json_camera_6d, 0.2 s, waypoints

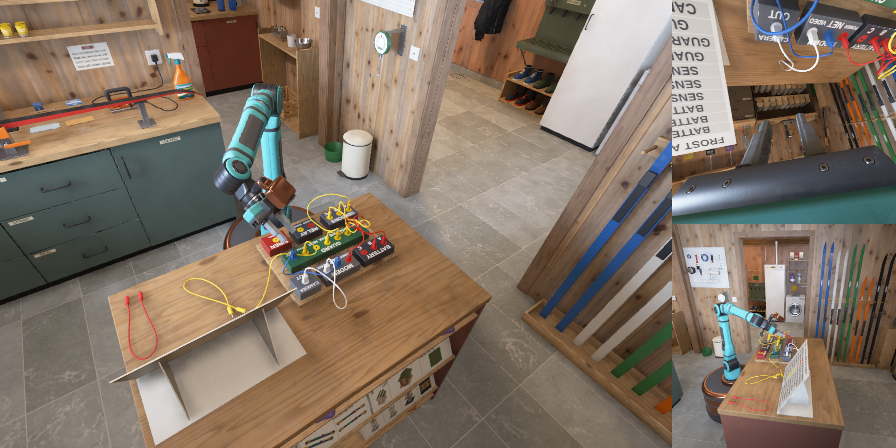R -142 27 1033, 68 73 8, 52 -56 65, 35. Base. Camera 979, 4 -74 -67
{"arm": {"position": [-0.142, 0.027, 1.033], "rotation": [-0.519, 0.396, 0.758, 0.518, -0.559, 0.647], "gripper": 0.035}, "base": [0.000, 0.000, 0.000]}

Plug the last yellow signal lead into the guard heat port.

{"arm": {"position": [-0.210, 0.070, 1.025], "rotation": [-0.557, 0.470, 0.685, 0.341, -0.622, 0.705], "gripper": 0.035}, "base": [0.000, 0.000, 0.000]}
